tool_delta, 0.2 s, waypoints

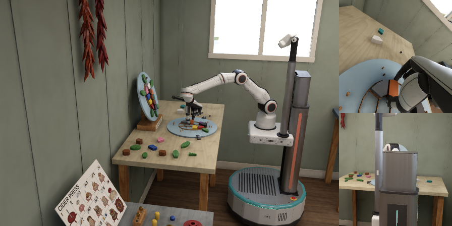R 170 991 2513, 0 100 0, 47 0 88, 33, tips 21 29 177, 22 105 178, 9 63 89, -14 60 80, -31 60 73. Base. Camera 1032, 0 35 94, 100 -1 0

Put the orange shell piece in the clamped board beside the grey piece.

R500500500499500498502t500499500i500502500m500500500r500499500l501500500 B500500500
